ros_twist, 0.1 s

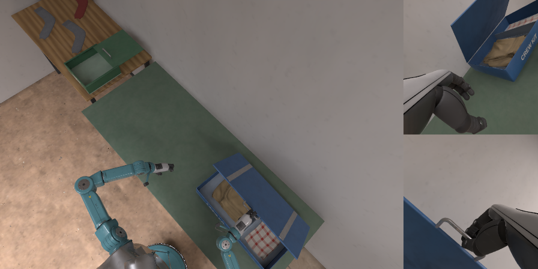R 662 -99 396, 81 0 -59, 59 0 81, 0, tips 15 40 124, 21 47 124, 4 46 122. L 470 404 231, 13 -5 -99, -93 33 -14, 51, tips 15 -14 125, 21 -80 125, 4 -79 125. Base. Camera 285 -39 1827, 29 28 -91, 76 -65 4

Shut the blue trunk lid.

right_twist: {linear: {x: -0.073, y: 0.000, z: -0.076}, angular: {x: 0.00, y: 0.00, z: 0.00}}
right_gripper: {position: 0.000}
right_thumb: {thumb_x: 0.000, thumb_y: 0.000, thumb_z: 0.000}
right_index: {index_x: 0.000, index_y: 0.000, index_z: 0.000}
right_middle: {middle_x: 0.000, middle_y: 0.000, middle_z: 0.000}
left_twist: {linear: {x: 0.000, y: 0.000, z: 0.000}, angular: {x: 0.00, y: 0.00, z: 0.00}}
left_gripper: {position: 0.051}
left_thumb: {thumb_x: 0.000, thumb_y: 0.000, thumb_z: 0.000}
left_index: {index_x: 0.000, index_y: 0.000, index_z: 0.000}
left_middle: {middle_x: 0.000, middle_y: 0.000, middle_z: 0.000}
cmd_vel: {linear: {x: 0.000, y: 0.000}, angular: {z: 0.00}}
